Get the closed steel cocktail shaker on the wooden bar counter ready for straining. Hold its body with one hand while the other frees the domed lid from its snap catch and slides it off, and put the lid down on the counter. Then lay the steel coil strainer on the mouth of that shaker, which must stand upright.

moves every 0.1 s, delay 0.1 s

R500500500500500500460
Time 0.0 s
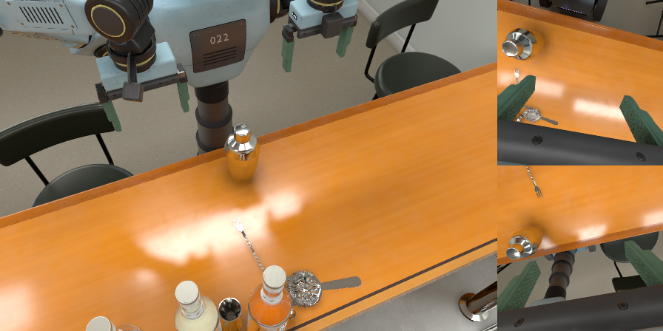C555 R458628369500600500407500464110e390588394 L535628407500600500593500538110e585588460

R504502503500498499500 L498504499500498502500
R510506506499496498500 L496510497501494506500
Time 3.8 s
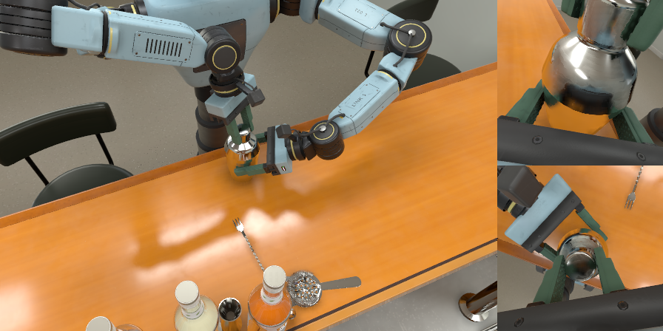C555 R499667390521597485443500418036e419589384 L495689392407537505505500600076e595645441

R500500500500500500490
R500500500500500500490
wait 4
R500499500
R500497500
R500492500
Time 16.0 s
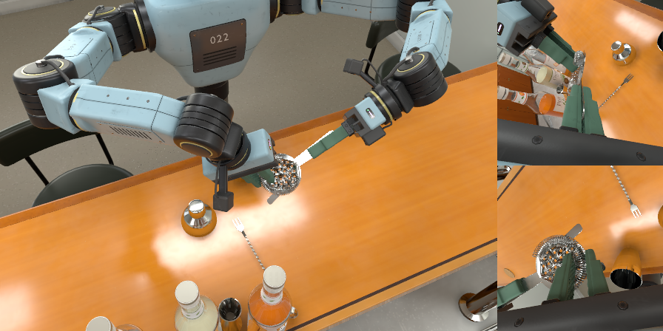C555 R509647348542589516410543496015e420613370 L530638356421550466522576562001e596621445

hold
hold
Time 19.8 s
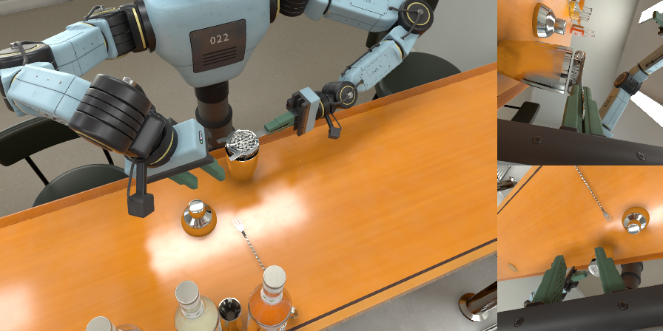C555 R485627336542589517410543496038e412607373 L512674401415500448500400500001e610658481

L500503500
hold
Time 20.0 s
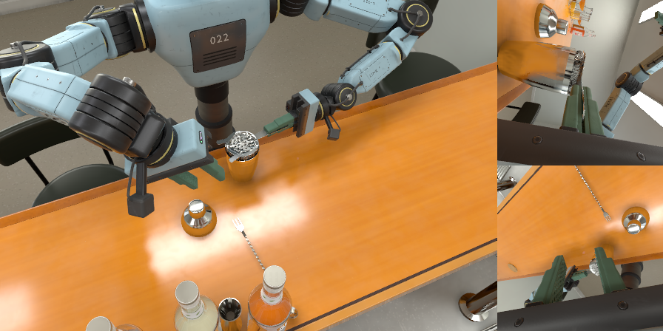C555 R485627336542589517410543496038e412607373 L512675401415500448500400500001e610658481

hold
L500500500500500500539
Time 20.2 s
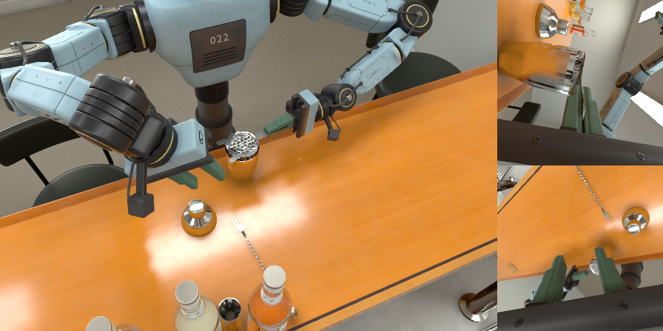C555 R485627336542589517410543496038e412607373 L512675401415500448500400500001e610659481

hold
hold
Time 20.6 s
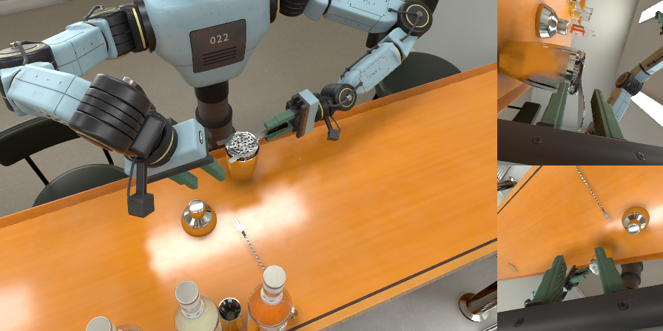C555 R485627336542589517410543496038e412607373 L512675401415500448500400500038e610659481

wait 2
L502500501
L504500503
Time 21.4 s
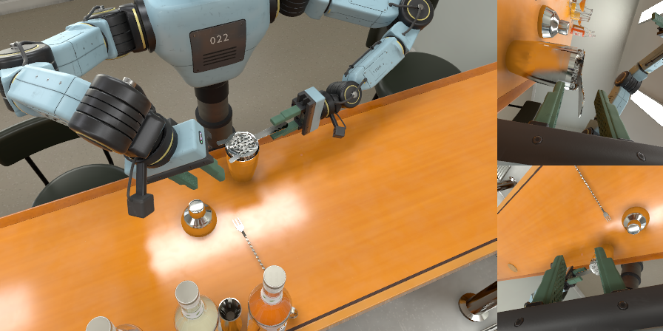C555 R485627336542589517410543496038e412607373 L516675403415500447500400500040e611655487

L528482518
L522475514
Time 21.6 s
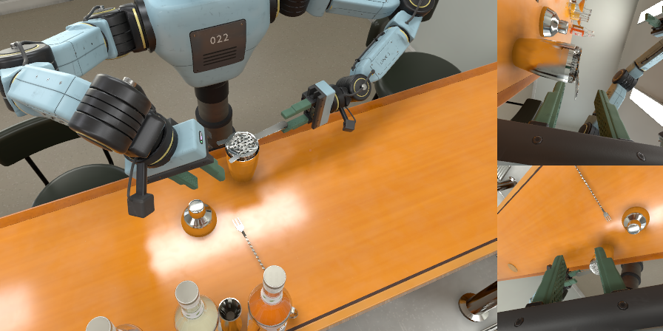C555 R485627336542589517410543496038e412607373 L524673408415500447500400500040e612650495

L514476509
L508482505
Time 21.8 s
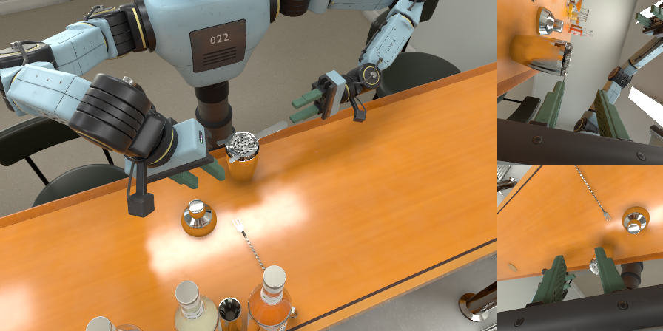C555 R485627336542589517410543496038e412607373 L529668411415500447500400500040e612646502

L503490502
hold
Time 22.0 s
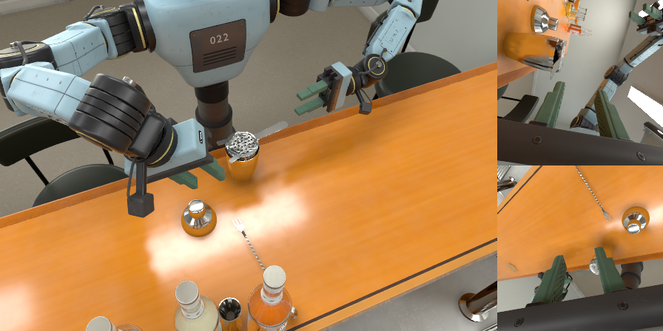C555 R485627336542589517410543496038e412607373 L531664413415500447500400500040e611645505

hold
hold
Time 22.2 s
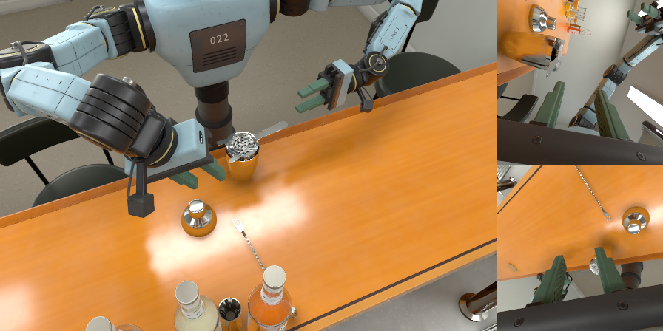C555 R485627336542589517410543496038e412607373 L531663413415500448500400500040e611645506

hold
hold
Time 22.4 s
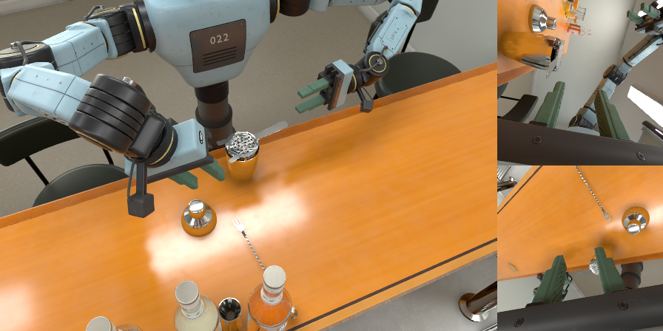C555 R485627336542589517410543496038e412607373 L531663413415500448500400500040e611645506

hold
hold
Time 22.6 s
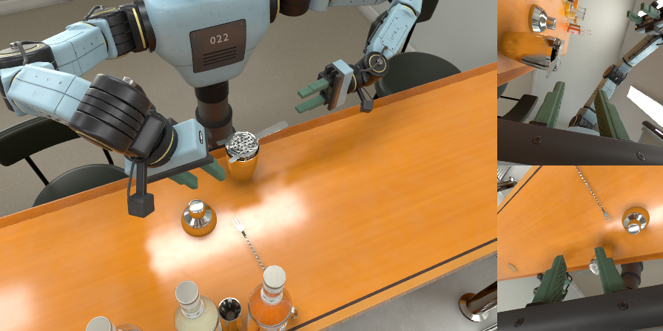C555 R485627336542589517410543496038e412607373 L531663413415500448500400500040e611645506

hold
hold
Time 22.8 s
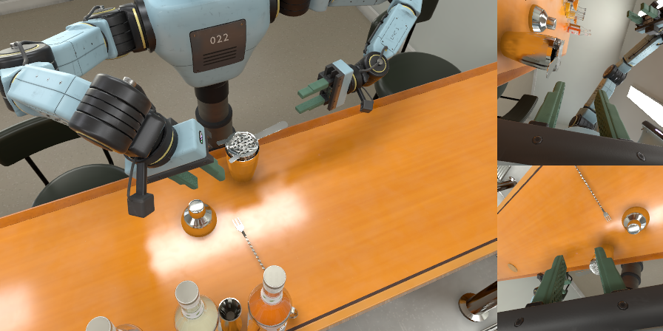C555 R485627336542589517410543496038e412607373 L531663413415500448500400500040e611645506

done
